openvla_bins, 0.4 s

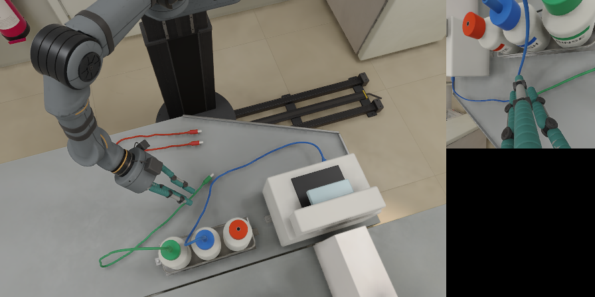R -101 131 929, 66 46 59, -50 86 -11, 24. Base. Camera 1023, -1 -38 -92

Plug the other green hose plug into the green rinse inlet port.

133 117 163 214 130 135 48 128 128 128
